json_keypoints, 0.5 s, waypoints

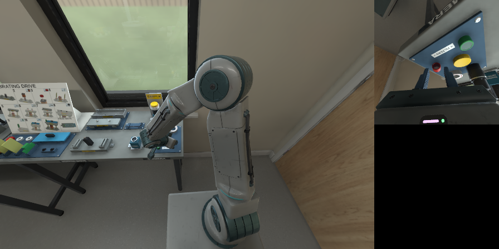R 424 200 843, 49 -31 -81, 56 83 1, 37. Base. Camera 3 145 1419, 69 -5 -73, -7 -100 0
{"arm": {"points": [365.3, 237.4, 940.1, 408.3, 175.9, 842.2, 439.9, 223.3, 842.9]}, "base": [0.0, 0.0, 0.000]}

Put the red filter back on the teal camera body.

{"arm": {"points": [365.7, 235.7, 921.0, 419.2, 189.9, 823.4, 430.2, 206.5, 823.6]}}
